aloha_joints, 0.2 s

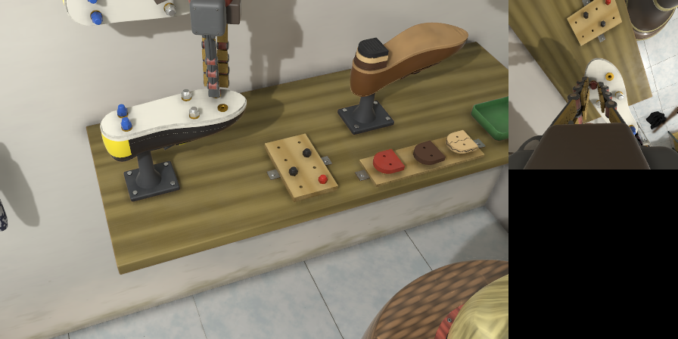R joints -8 22 28 79 0 51 131, 660 93 195, 1 0 -100, -85 53 -1, 18. Torso joints 245. Camera -60 391 787, 61 -32 -72, -45 -89 1
[-0.147, 0.377, 0.484, 1.376, -0.006, 0.894, 2.278, 0.14, 0.245]

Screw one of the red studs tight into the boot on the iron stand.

[-0.148, 0.375, 0.486, 1.379, -0.007, 0.892, 2.272, 0.22, 0.245]
